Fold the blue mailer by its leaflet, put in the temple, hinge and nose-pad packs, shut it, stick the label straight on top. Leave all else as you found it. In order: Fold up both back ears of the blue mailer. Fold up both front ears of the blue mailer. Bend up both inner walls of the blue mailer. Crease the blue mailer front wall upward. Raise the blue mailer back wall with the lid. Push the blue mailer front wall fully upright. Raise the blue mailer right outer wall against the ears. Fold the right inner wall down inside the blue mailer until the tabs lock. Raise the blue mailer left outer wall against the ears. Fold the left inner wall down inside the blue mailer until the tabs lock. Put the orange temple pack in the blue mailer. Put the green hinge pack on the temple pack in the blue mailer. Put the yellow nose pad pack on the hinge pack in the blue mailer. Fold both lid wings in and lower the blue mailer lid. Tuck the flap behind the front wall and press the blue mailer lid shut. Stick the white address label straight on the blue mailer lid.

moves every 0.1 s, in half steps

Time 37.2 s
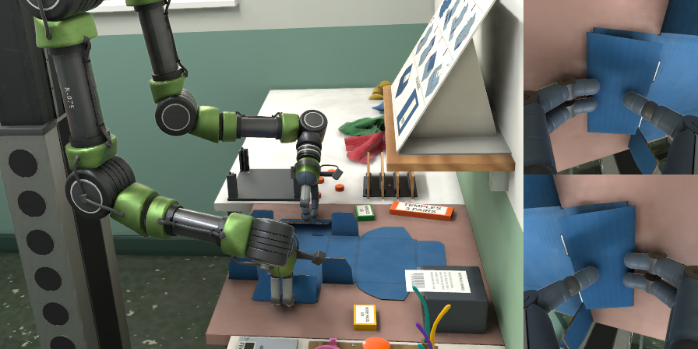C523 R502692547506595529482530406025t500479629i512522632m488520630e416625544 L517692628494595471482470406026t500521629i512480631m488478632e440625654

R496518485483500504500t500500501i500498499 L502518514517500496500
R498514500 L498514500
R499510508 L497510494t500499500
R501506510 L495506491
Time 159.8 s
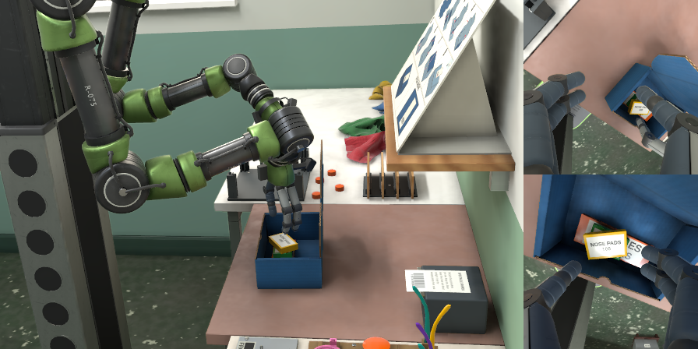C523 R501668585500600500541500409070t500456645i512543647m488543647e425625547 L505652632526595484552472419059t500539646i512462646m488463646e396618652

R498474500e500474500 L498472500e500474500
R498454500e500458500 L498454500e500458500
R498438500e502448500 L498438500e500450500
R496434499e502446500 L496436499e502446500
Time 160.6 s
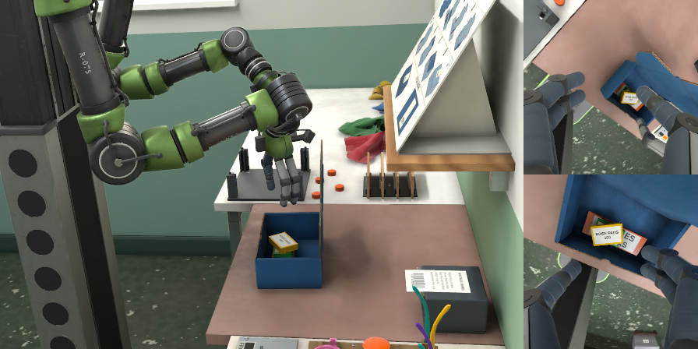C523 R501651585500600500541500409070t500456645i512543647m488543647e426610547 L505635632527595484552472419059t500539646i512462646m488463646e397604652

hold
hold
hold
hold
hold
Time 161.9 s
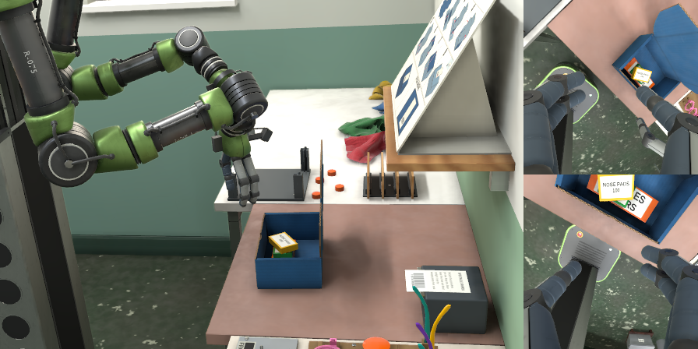C523 R480649581501600500546500411070t500456645i512543647m488543647e409606540 L482633628528595486556472422059t500539646i512462646m488463646e374600644

hold
hold
hold
hold
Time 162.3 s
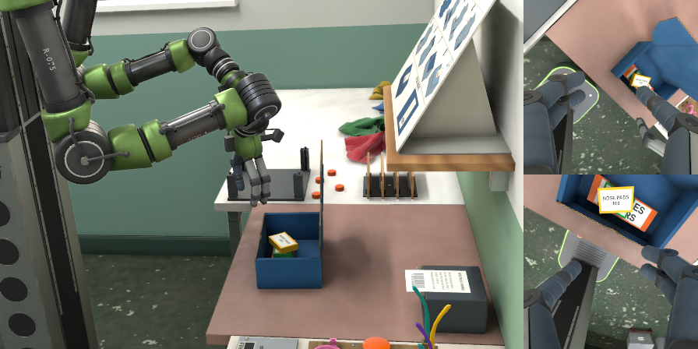C523 R484650583500600500546500411070t500456645i512543647m488543647e410606541 L486634630527595485556472422059t500539646i512462646m488463646e375600644

hold
hold
L506502501
hold
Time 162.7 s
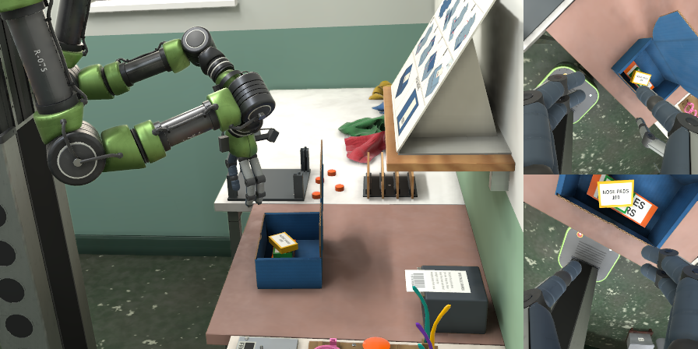C523 R482650582500600500546500411070t500456645i512543647m488543647e409606541 L484634629527595486556472422059t500539646i512462646m488463646e375600644

hold
hold
hold
R518494474502494484500t500506500i500494500m500494500 L514500484507514495500t500494500i500506500m500506500
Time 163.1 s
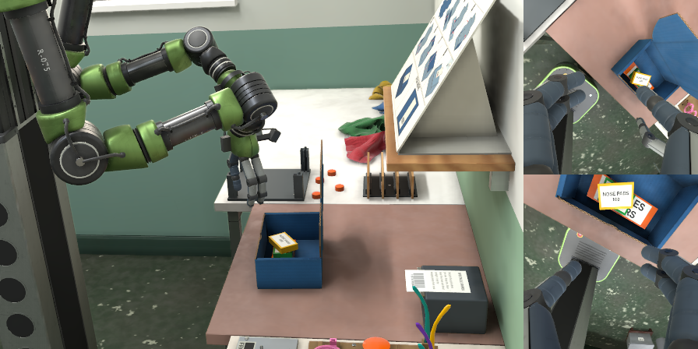C523 R483650583500600500546500411069t500456645i512543647m488543647e409606541 L485634630527595485556472422059t500539646i512463646m488463646e375600644

R541490449504488470500t500512500i500488500m500488500 L534506470511526491500t500488500i500512500m500512500
R562486428507484461500t500512500i500488500m500488500 L549508464516538488500t500488500i500512500m500512500
R570484419508482459500t500512500i500488500m500488500 L549510468518542486500t500498500i500501500m500501500
R572482415506480456500t500505500i500496500m500496500 L544508474516542484500t500492498i500506499m500506499
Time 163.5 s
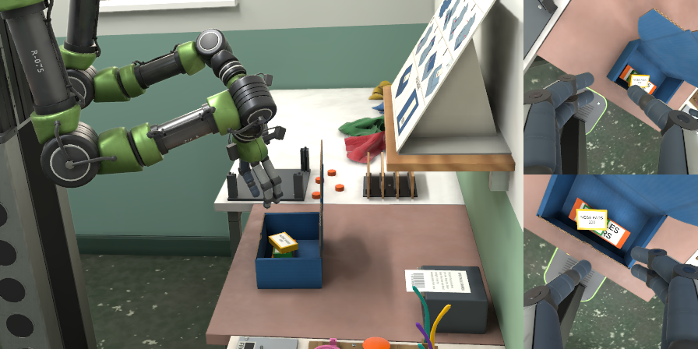C523 R494648571521598505553493415043t500470645i512530647m488530647e407606539 L493635625531594488536477410041t500529646i512472647m488472646e383603647

R573478411506480456500t500508499i500494499m500494499 L539508479516542486500t500496500i500503500m500503500
R577476410504478456500t500502500i500497500m500497500 L537506481516542486500t500493498i500506499m500505499
R583476410504478458500t500504500i500495500m500495500 L537506483516544486500t500484495i500513497m500512497
R596480416503474462500i500498500m500498500 L539508483514544486500t500498500i500502500m500502500
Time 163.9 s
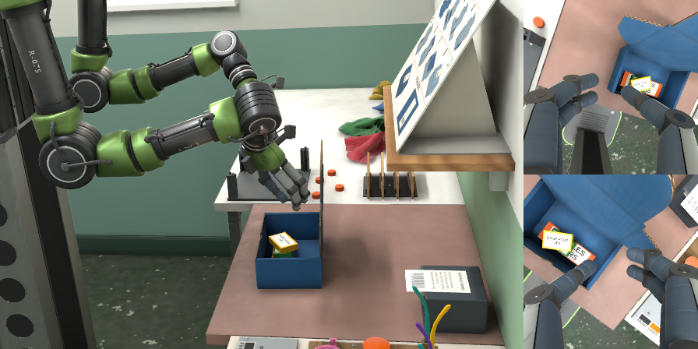C523 R508644557543589513560482422034t500474645i512526647m488525647e408606537 L499637621536593489511484402019t500517642i512481645m488480645e392605648

R599486429505474466500t500513496i500490497m500490497 L541508481514544486500t500492498i500506499m500506499
R573492451503480478500t500501500i500498500m500498500 L543508482514542486500t500508503i500495502m500496502
R538496475t500505499i500495499m500495499 L545508482514542486500
R511496491499496496500t500495502i500502501m500502501 L543508482514544486500
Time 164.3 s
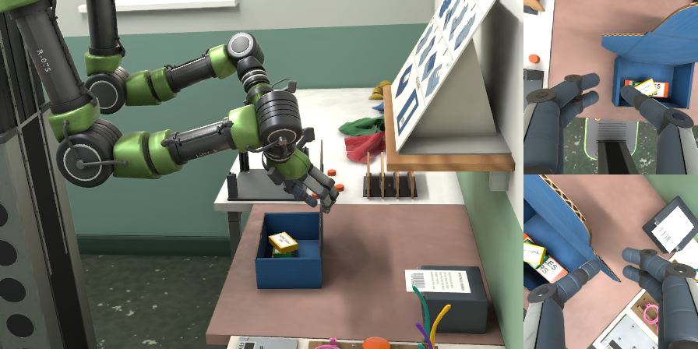C523 R520643549552583520566476429024t500480644i512521646m488521646e417605535 L507638618540591487485492401027t500522645i512478646m488478646e401606648

Ri500502501m500502501 L541508483514544486500
R496498501 L540508485514544486500
L540510485512544486500
L540510485512544486500
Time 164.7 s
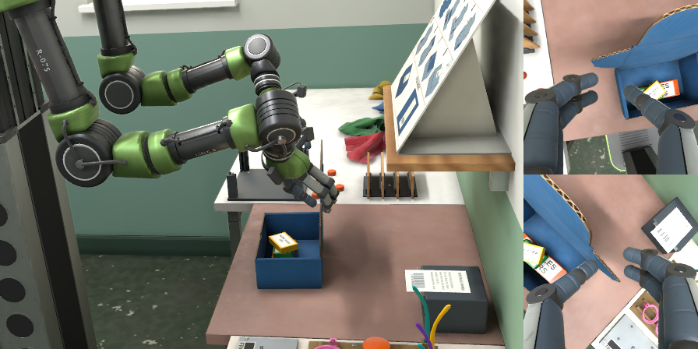C523 R520643549552583519566475429029t500476645i512523647m488523647e417605535 L514640616544588483460502408029t500524645i512477647m488478646e411607647

L540508485512544486500
L536508487512542486500
L534506490512542486500
L529506492512542486500
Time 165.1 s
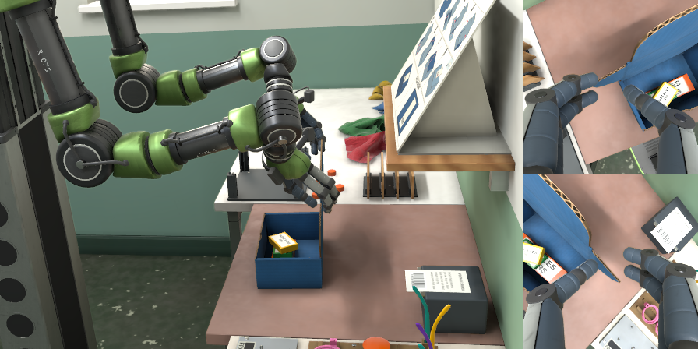C523 R520643549552583519566475429029t500476645i512523647m488523647e417605535 L521642613546586478439512421029t500524645i512477647m488478646e420606646

L527504492512544486500
L525506491512544486500
L521504493512542486500
L515502494508530489500
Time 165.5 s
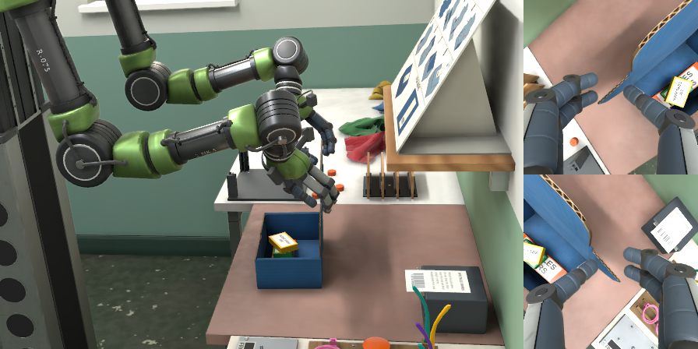C523 R520643549552583519566475429029t500476645i512523647m488523647e417605535 L525643612547584472423523440029t500524645i512477647m488478646e427605646

hold
hold
hold
hold
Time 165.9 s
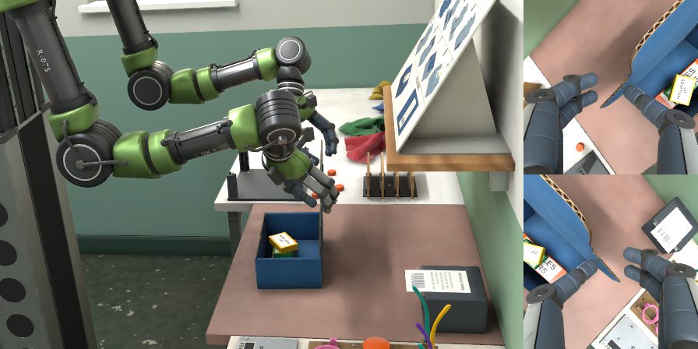C523 R520643549552583519566475429029t500476645i512523647m488523647e417605535 L526643611547583471421525443029t500524645i512477647m488478646e428605646

R498524502502504500500 L498526502502500500500
R500550502506508501500 L498552502
R500560502510514503500 L498562502498494502500
R500550502514520504500 L498552500494486503500
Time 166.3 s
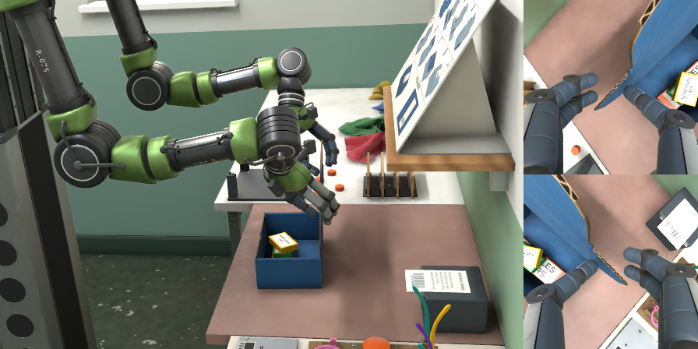C523 R520650549552583519562479425029t500476645i512523647m488523647e416605535 L526650612547583471422524442029t500524645i512477647m488478646e428605646

R500530502516524504500 L498530500487478506500
R498514500517526506500 L498512500485474508500
R498502500517528506500 L498502500483472510500
R498498500517528506500 L500498500483470510500
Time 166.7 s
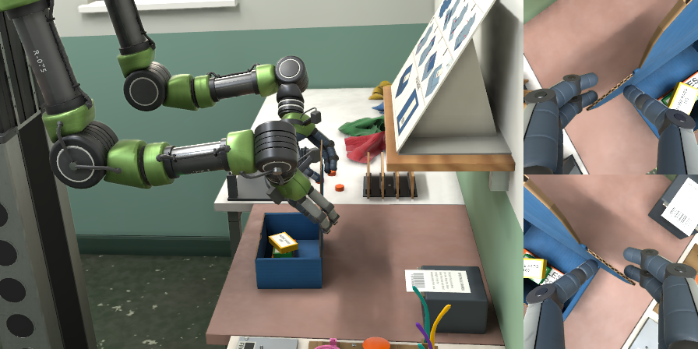C523 R520653549552583519550488414029t500476645i512523647m488523647e414606535 L526653611547583471431515430029t500524645i512477647m488478646e426606646

R498496502517528506500 L498496500483470510500
R496494501520526505500 L496494499483470510500
R494494501520526505500 L494492501480468511500
R494494499518526504500 L494492501478466513500
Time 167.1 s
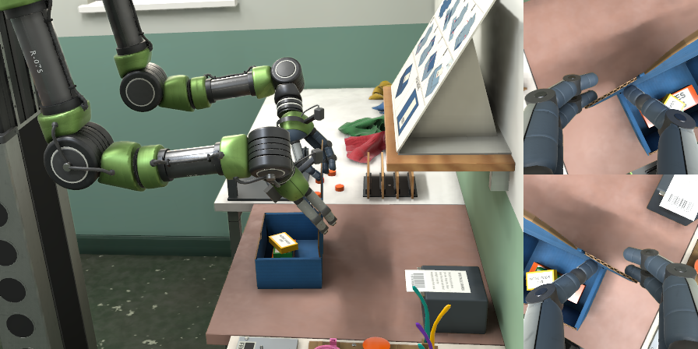C523 R520652549552583520537500407030t500476645i512523647m488524647e412606535 L526652611547583471444503417030t500524645i512477647m488477647e423606646

R494494499517524506500m500499500 L492494503478468511500
R494494499515524506500 L492494503483472510500
R494496499515524506500 L494496503485474508500
R494496499516524504500m500498499 L494496501485476508500
